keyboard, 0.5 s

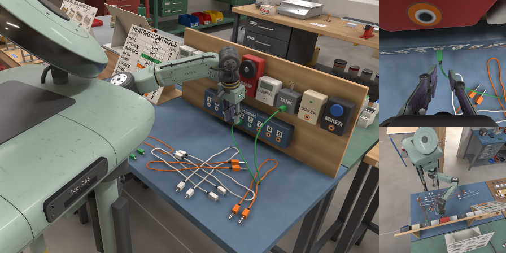R 194 597 1050, 19 97 17, 64 1 -77, 26. Base. Camera 1558, 3 52 85, 100 -5 0

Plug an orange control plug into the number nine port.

> a7 f18 s88 e21
